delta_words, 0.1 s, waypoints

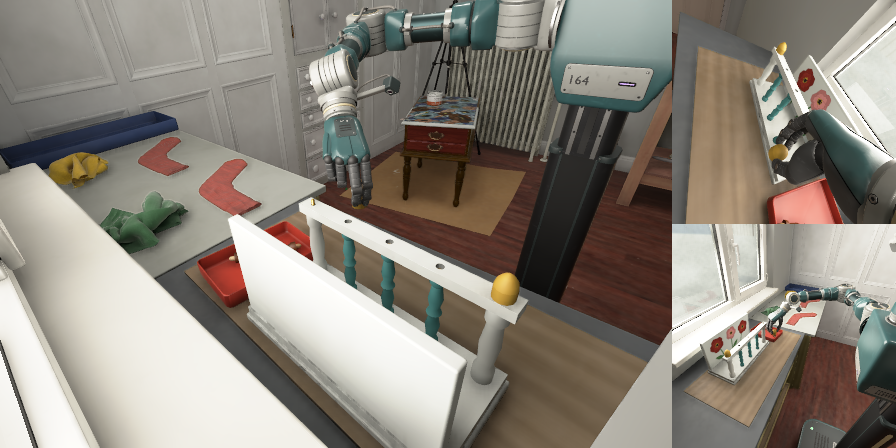R 24 311 567, 4 100 -9, 11 -9 -99, 20, tips 15 29 124, 24 64 125, 6 63 125, -10 42 56, -22 41 51. Base. Camera 484, -3 55 84, 100 5 0

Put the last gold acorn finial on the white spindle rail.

R left 17 up 37 near 10 tipnear 3 ccw 14 close 15t501517495i499491498m500493497r500499500l500500500 B500499500
